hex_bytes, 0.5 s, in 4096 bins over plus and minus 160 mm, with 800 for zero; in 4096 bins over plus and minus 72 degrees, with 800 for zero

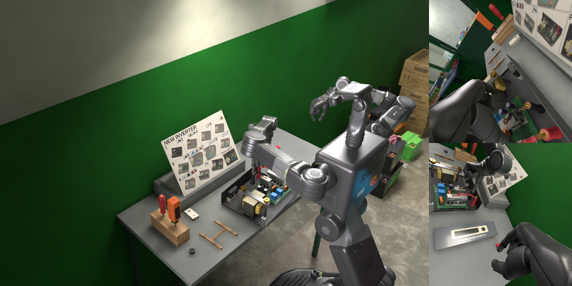R 533 1105 1791, 0 100 -1, -100 0 0, 7, tips 15 31 124, 15 62 125, 6 43 74, -10 40 66, -21 39 60. L 219 1234 1550, 17 98 -13, 61 -1 79, 71, tips 15 12 123, 15 -105 124, 6 -44 74, -10 -41 66, -22 -39 59. Base. Camera 1375, 0 57 82, 100 1 0

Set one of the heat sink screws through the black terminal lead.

8007FD7FF800800800ECD8008008008008008008008008008008008008008008009905CA6FF81283482E8D08086F07978028E87C8800800800800800800800800800800800800
